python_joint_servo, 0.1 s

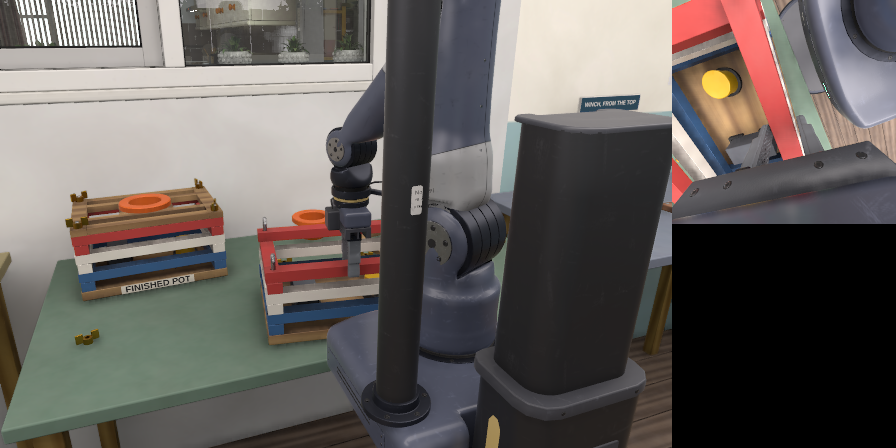R joints -23 7 130 0 43 -58, 264 86 148, 0 0 -100, -99 15 0, 38. Torso joints 499. Base. Camera -546 417 549, 88 -33 -34, -35 -94 0
arm.servo_j([-0.397, 0.127, 2.271, -0.003, 0.745, -1.017])
arm.gripper.move(0.038)
torso.move(0.499)
base.move(0.000, 0.000, 0.000)

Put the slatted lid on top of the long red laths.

arm.servo_j([-0.396, 0.112, 2.266, -0.003, 0.766, -1.018])
